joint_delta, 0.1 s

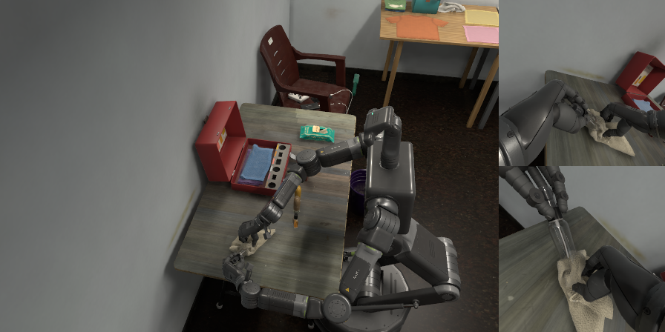R joints 77 -11 -89 60 37 -66 70, 551 190 750, -1 5 -100, 98 21 0, 9, tips 15 25 125, 21 50 126, 4 49 126, -13 48 122, -28 49 110. L joints 36 53 -26 74 125 -51 -2, 564 308 831, 0 -91 -41, -100 0 0, 13, tips 15 -32 124, 21 -56 125, 4 -63 125, -13 -54 121, -28 -55 109. Torso joints 213. Base. Camera 248 1167 2257, 19 -68 -71, -97 -23 -4

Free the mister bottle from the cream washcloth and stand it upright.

R494498496492495506502491t506549476i497474486m502485491r500499500l500500500 L501499500498500499500487t502477491i499507497m501515493r500499500l500500500 B500500500
